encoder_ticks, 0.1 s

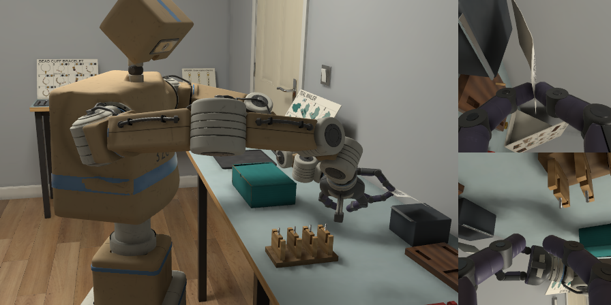R joints 109 32 -116 75 -29 38 -12, 543 -125 169, 15 71 -69, -98 21 0, 15, tips 0 -16 146, 0 15 147. L joints 85 13 -121 70 18 -43 -71, 693 76 142, 95 -27 -14, 16 6 98, 0, tips 0 6 145, 0 -6 146. Torso joints 437. Base. Camera 380 -1176 589, -9 96 -27, 99 10 2
3288,2411,729,2900,1714,2480,1910,15,0,-16,146,0,15,147,3020,2201,676,2847,2251,1564,1236,0,0,6,145,0,-6,146,437,0,0,2048

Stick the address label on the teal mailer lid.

3289,2411,729,2901,1714,2479,1910,15,0,-16,146,0,15,147,3066,2244,658,2996,2280,1510,1202,0,0,-2,142,0,6,141,436,0,0,2048
